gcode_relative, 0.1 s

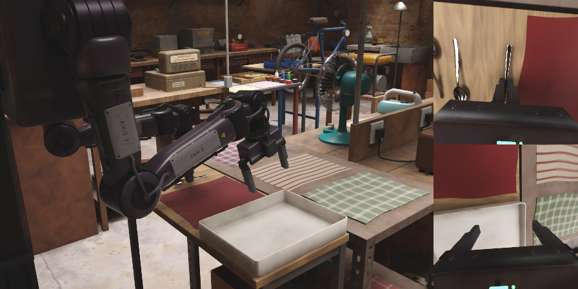R 511 -179 121, 31 0 -95, 95 0 31, 110. L 475 158 20, 4 0 -100, -3 -100 0, 6. Base. Camera -176 -902 526, 56 77 -30, 80 -59 -3

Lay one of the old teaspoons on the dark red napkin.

T2 G91 G1 X-0.1 Y-0.4 Z5.4 A0.1 B-1.6 C-1.4 S7.2
